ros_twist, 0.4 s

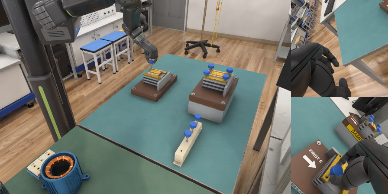R 476 -79 129, 2 -4 -100, 87 -50 3, 10, tips 12 24 104, 12 56 105, 5 38 53, -9 36 47, -18 35 42. L 453 289 181, 0 0 -100, -93 38 0, 16, tips 14 -20 90, 14 -59 92, 5 -36 62, -8 -34 55, -18 -33 50. Base. Camera 354 -1074 617, 7 81 -58, 99 -11 -3

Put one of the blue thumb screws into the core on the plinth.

right_twist: {linear: {x: -0.001, y: -0.001, z: -0.025}, angular: {x: 0.00, y: 0.00, z: 0.00}}
right_gripper: {position: 0.000}
right_thumb: {thumb_x: 0.000, thumb_y: 0.000, thumb_z: 0.000}
right_index: {index_x: 0.000, index_y: 0.000, index_z: 0.000}
right_middle: {middle_x: 0.000, middle_y: 0.000, middle_z: 0.000}
right_ring: {ring_x: 0.000, ring_y: 0.000, ring_z: 0.000}
right_little: {little_x: 0.000, little_y: 0.000, little_z: 0.000}
left_twist: {linear: {x: 0.000, y: 0.000, z: 0.000}, angular: {x: 0.00, y: 0.00, z: 0.00}}
left_gripper: {position: 0.015}
left_thumb: {thumb_x: 0.000, thumb_y: 0.000, thumb_z: 0.000}
left_index: {index_x: 0.000, index_y: 0.000, index_z: 0.000}
left_middle: {middle_x: 0.000, middle_y: 0.000, middle_z: 0.000}
left_ring: {ring_x: 0.000, ring_y: 0.000, ring_z: 0.000}
left_little: {little_x: 0.000, little_y: 0.000, little_z: 0.000}
cmd_vel: {linear: {x: 0.000, y: 0.000}, angular: {z: 0.000}}
